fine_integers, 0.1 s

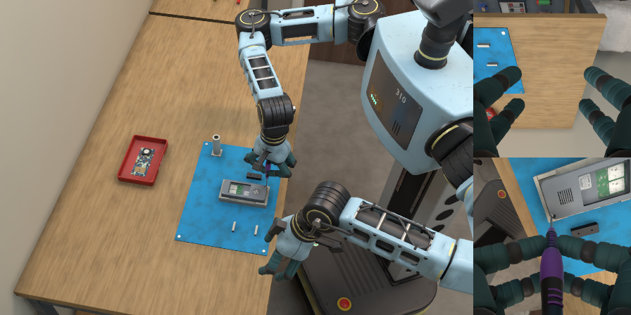R 380 -41 78, -1 -2 -100, 70 -71 1, 3, tips 18 -10 107, 19 9 107, -19 5 109, -19 -5 109. L 479 233 178, 31 -17 -94, 49 87 0, 58, tips 19 37 131, 19 -36 131, -19 -37 131, -19 36 131. Base. Camera 707 680 1135, -19 -59 -79, -95 31 0
38047,-4102,7791,28959,11812,-299,298,1835,-984,10723,1857,933,10749,-1857,473,10905,-1857,-464,10926,47866,23262,17763,7053,27024,-1244,5771,1858,3749,13142,1857,-3641,13104,-1857,-3679,13108,-1857,3648,13112,0,0,0

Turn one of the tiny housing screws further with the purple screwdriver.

38033,-4079,7842,28954,11816,-334,0,1820,-77,10020,2557,-571,9347,-1857,-1268,9177,-1857,1261,9195,47875,23276,17748,7054,27024,-1237,5801,1853,3707,13157,1857,-3676,13105,-1857,-3715,13110,-1857,3683,13114,-5,1,0
